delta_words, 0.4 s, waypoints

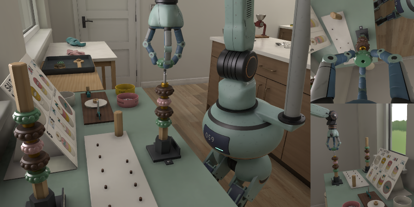R 28 161 727, 0 100 -1, 91 0 -42, 44, tips 0 -28 146, 27 16 146, -27 16 146. Camera 460, 0 37 93, 100 -1 0

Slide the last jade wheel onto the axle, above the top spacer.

R left 1 down 4 close 14t500512496i486492495m515492495
